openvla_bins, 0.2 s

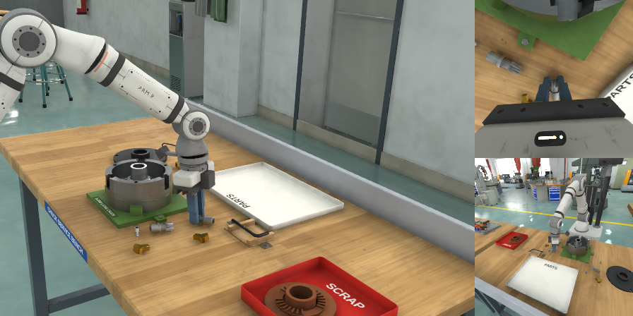R -94 135 1247, 3 95 32, 43 -30 85, 17. Camera 580, 4 -94 -35

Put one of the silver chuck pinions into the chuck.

128 121 125 128 128 128 0
